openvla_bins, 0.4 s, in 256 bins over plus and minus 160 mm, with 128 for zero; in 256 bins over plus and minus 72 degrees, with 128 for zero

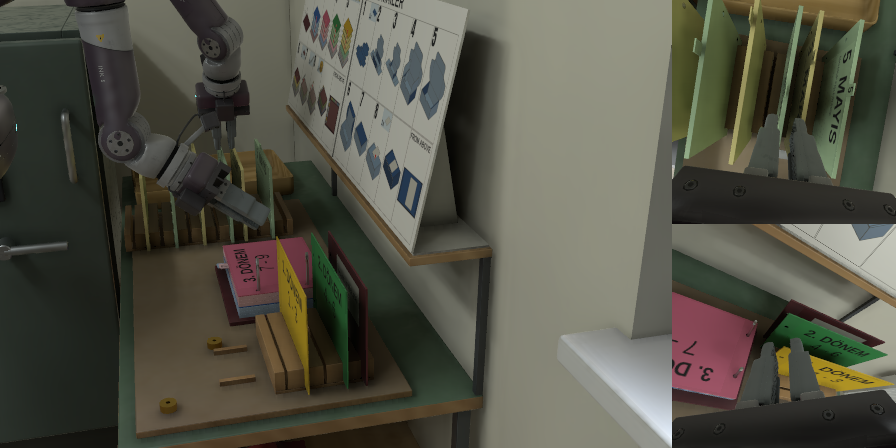R -119 -12 1207, 82 51 26, 43 -24 -87, 16. L -217 -162 1555, -7 73 68, 97 -10 20, 15. Base. Camera 1391, -2 -93 -37

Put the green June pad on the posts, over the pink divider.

141 129 96 141 139 153 43 128 128 128 128 128 128 42 128 128 128
